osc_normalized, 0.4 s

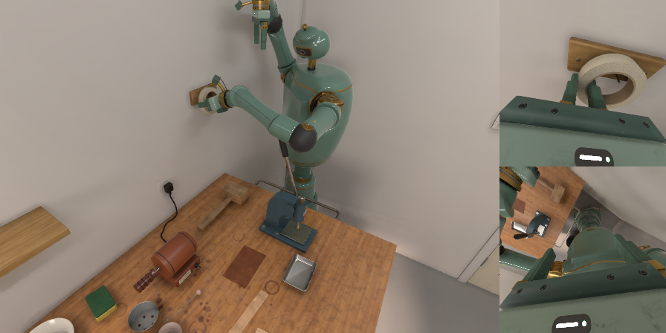R 284 31 682, 0 0 -100, 0 -100 0, 110. L 540 107 469, 66 -66 -35, -71 -70 -2, 19. Camera 555 1175 889, -16 -80 -58, -98 20 0

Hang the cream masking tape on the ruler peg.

[0.000, 0.000, 0.000, 0.000, 0.000, 0.000, -1.00, 0.002, -0.007, -0.037, 0.000, 0.000, 0.000, 1.00]
